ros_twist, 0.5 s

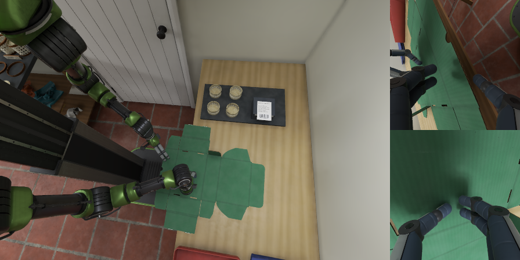R 445 -31 823, 9 34 -94, -2 94 34, 11, tips 0 -14 144, 12 14 146, -12 14 146. L 264 78 817, 54 -55 -63, -44 45 -77, 59, tips 0 39 146, 12 -37 147, -12 -37 147. Base. Camera 565 -126 1881, -13 33 -93, 99 15 -9

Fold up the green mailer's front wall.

right_twist: {linear: {x: 0.000, y: 0.000, z: 0.000}, angular: {x: 0.00, y: 0.00, z: 0.00}}
right_gripper: {position: 0.045}
right_thumb: {thumb_x: 0.000, thumb_y: 0.000, thumb_z: 0.000}
right_index: {index_x: 0.000, index_y: 0.000, index_z: 0.000}
right_middle: {middle_x: 0.000, middle_y: 0.000, middle_z: 0.000}
left_twist: {linear: {x: 0.041, y: -0.002, z: 0.118}, angular: {x: 0.02, y: 0.02, z: -0.01}}
left_gripper: {position: 0.059}
left_thumb: {thumb_x: 0.000, thumb_y: 0.000, thumb_z: 0.000}
left_index: {index_x: 0.000, index_y: 0.000, index_z: 0.000}
left_middle: {middle_x: 0.000, middle_y: 0.000, middle_z: 0.000}
cmd_vel: {linear: {x: 0.000, y: 0.000}, angular: {z: 0.000}}
